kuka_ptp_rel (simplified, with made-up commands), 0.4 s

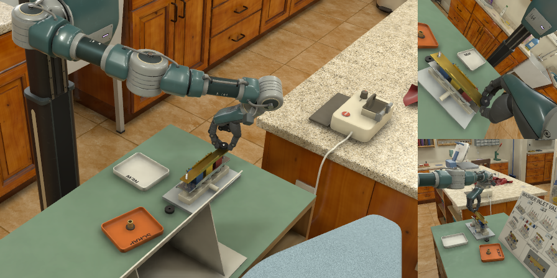R joints 82 -10 -96 31 108 -114 -149, 539 72 959, -1 0 -100, -97 -23 1, 20, tips 15 29 124, 24 64 126, 6 63 125, -10 40 63, -21 39 57. Torso joints 753. Base. Camera 1312 -1154 2045, -45 67 -59, 81 59 5

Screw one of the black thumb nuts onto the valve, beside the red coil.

PTP_REL {A1 -1.93, A2 9.91, A3 6.94, A4 10.73, A5 6.05, A6 10.67, A7 28.60}
GRIP(4.3)
SET_thumb({thumb_x 0.9, thumb_y 3.4, thumb_z -0.6})
SET_index({index_x -0.6, index_y -2.5, index_z -0.7})
SET_middle({middle_x 0.0, middle_y -3.4, middle_z -1.3})
SET_ring({ring_x 0.1, ring_y -0.1, ring_z -4.4})
SET_little({little_x -0.5, little_y 0.0, little_z -2.4})
